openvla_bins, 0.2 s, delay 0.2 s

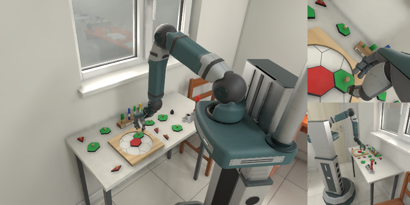R -80 155 1252, 1 88 48, -69 -34 64, 27, tips 15 26 124, 24 68 126, 6 67 125. Base. Camera 859, 4 -85 -52

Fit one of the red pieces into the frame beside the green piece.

172 138 136 120 150 135 70 128 128 128 128 128 128 128 128 128 128 128 128
